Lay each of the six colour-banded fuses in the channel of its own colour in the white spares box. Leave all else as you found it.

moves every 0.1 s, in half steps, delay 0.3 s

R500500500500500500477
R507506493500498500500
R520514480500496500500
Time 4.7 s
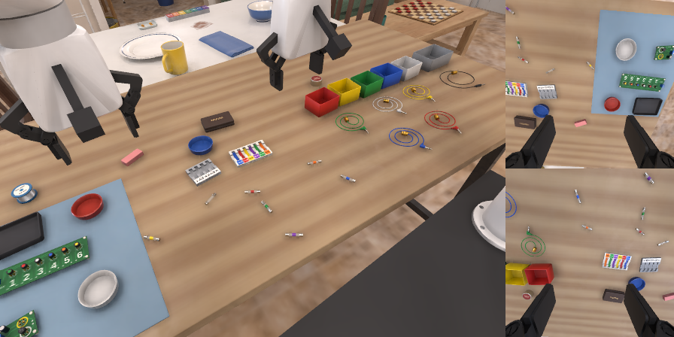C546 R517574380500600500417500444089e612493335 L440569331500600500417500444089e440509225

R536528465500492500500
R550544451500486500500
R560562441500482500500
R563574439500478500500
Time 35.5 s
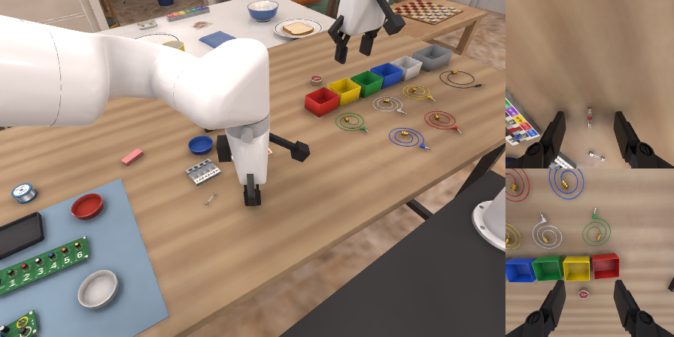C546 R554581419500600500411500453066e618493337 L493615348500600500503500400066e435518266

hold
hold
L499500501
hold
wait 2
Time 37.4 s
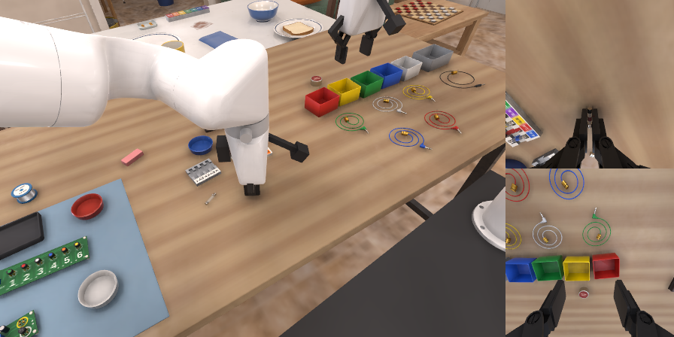C546 R554581419500600500411500454066e618493337 L493615348500600500501500400005e434518266

L484486572500574500500
L481496575501580501500
L484504572501578501500
L488512562501572501500
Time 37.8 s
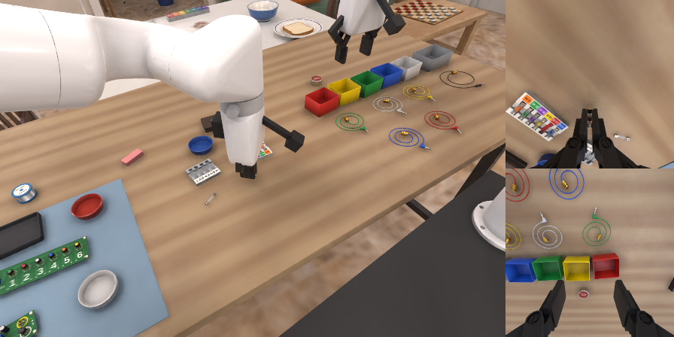C546 R554581419500600500411500454066e618493337 L491609357501600500469500405005e433522271

L490518547500558500500
L491518531500542500500
L497516517501524501500
L500510506503510500500
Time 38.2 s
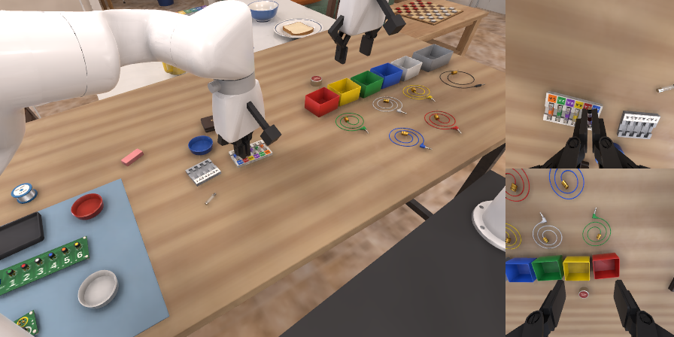C546 R554581419500600500411500454066e618493337 L487610372500600499422500438005e434531281

hold
L497502500
hold
L500500500
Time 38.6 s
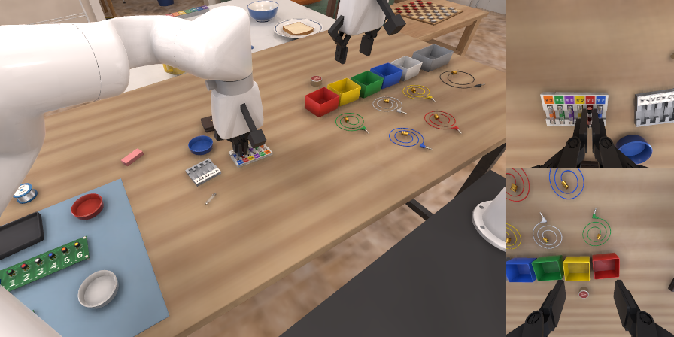C546 R554581419500600500411500454066e618493337 L487613376500600499410500455005e435534285

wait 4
L501500499
hold
hold
hold
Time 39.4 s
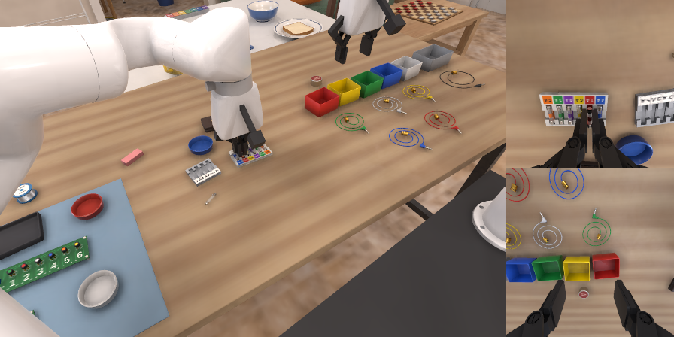C546 R554581419500600500411500454066e618493337 L486613376500600500410500456005e434534285

L500500500500500500540
L501500501500498500540
L501500501500496500540
L500496500500498500540
L499484499500498500527
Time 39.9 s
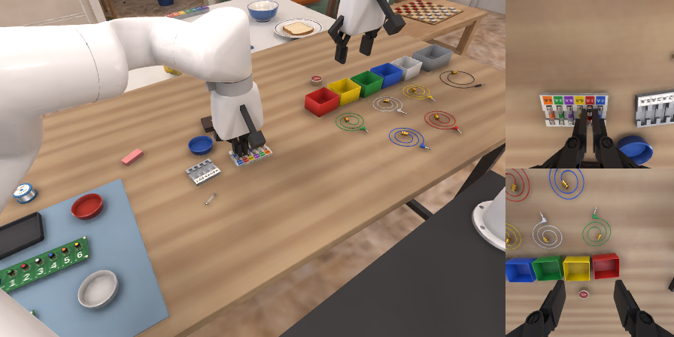C546 R554581419500600500411500454066e618493337 L486613376500600500410500456013e434534285

L499466496
L500444486
L500432475
L500428469e495474469
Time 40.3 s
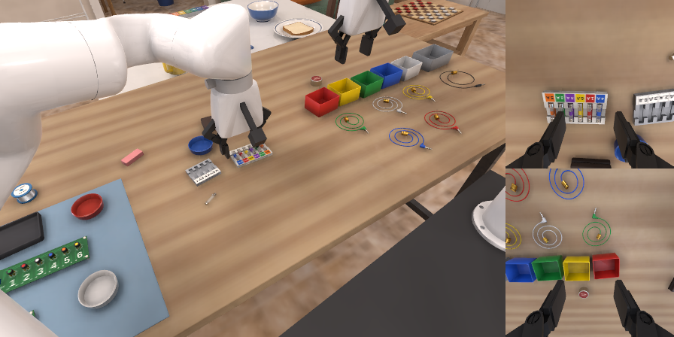C546 R554581419500600500411500454066e618493337 L487611376500600500411500454066e434534284

L500436463e493478467
L498450469
L500466477
L499482487
